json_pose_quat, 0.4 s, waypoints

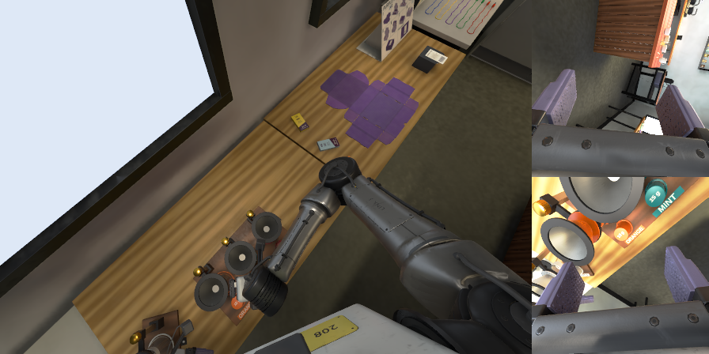R 160 47 304, 5 24 -97, -23 -94 -25, 94. L -3 214 283, -48 -75 -45, -43 -25 87, 94. Base. Head -20 69. Camera 213 -19 963, 34 -12 -93, -34 -94 0
{"right": {"position": [0.160, 0.047, 0.304], "rotation": [0.124, -0.985, 0.118, -0.008], "gripper": 0.094}, "left": {"position": [-0.003, 0.214, 0.283], "rotation": [0.516, 0.785, -0.332, -0.089], "gripper": 0.094}, "base": [0.000, 0.000, 0.000], "head": [-0.349, 1.200]}

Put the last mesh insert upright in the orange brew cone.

{"done": true}
